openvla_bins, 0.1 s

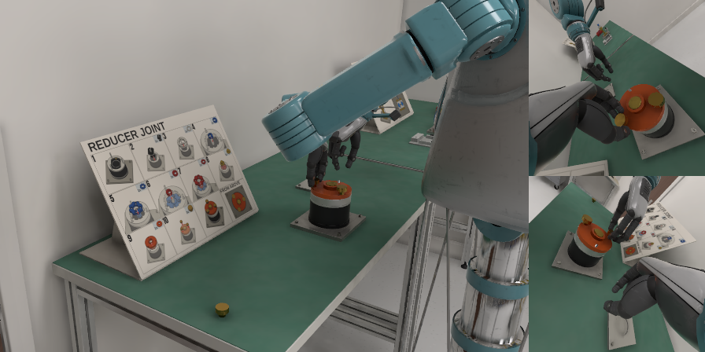R 215 -32 1460, -3 93 35, -88 15 -45, 10, tips 16 29 124, 15 65 126, 7 43 74. L 122 7 1308, -4 94 34, -39 30 -87, 26, tips 15 -27 124, 23 -67 125, 7 -67 125. Base. Camera 589, 3 -93 -36

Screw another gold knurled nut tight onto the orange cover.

128 128 128 128 128 128 28 128 128 128 128 128 128 128 128 128 128 128 128 130 93 115 67 128 128 128 128 128 128 128 128 128 128 128 128
